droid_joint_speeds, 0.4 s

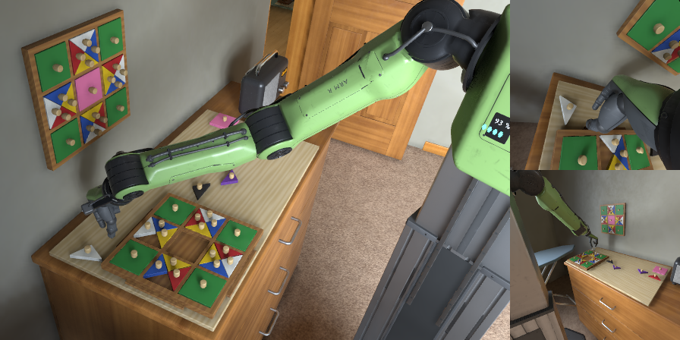R joints 22 36 56 -77 79, 467 -569 76, -1 6 -100, -5 -100 -6, 12, tips 15 27 125, 15 66 126, 6 43 74, -10 40 66. Torso joints 877. Base. Camera 780 87 802, -61 -51 -61, -70 70 11

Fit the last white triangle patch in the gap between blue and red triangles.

[0.04, -0.01, -0.10, 0.47, -0.55, 0.87, 0.000, 0.000, 0.000, 0.000, 0.000, 0.000, 0.000, 0.000, 0.000, 0.000, 0.000, 0.000, 0.000, 0.000, 0.000, 0.000]
